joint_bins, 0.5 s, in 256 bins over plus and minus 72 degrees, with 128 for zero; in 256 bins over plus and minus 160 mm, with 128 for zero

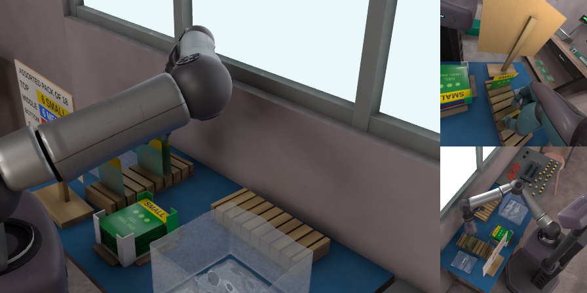R joints 5 73 77 72 -38 86 -84, 447 301 145, 1 -14 -99, -84 54 -9, 15, tips 15 26 124, 15 68 126, 6 43 74, -10 41 66, -22 39 60. Torso joints 683. Base. Camera 51 -711 707, 43 77 -48, 87 -49 1

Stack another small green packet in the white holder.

113 131 129 109 124 149 96 39 128 128 128 128 128 128 128 128 128 128 128 128 128 128 128 128 128 128 128
